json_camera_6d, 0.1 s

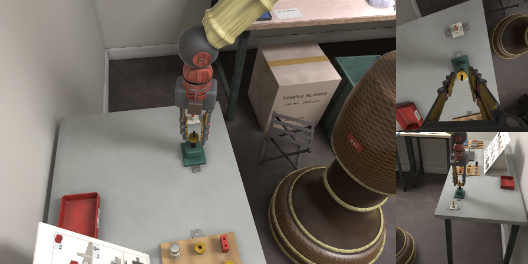R -10 4 824, -4 62 78, 100 8 -1, 35. Camera 748, 4 -62 -79
{"arm": {"position": [-0.010, 0.004, 0.824], "rotation": [0.067, -0.782, 0.620, 0.997, 0.078, -0.010], "gripper": 0.035}}

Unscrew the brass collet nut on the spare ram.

{"arm": {"position": [-0.010, 0.004, 0.823], "rotation": [0.542, -0.644, 0.540, 0.840, 0.443, -0.314], "gripper": 0.035}}
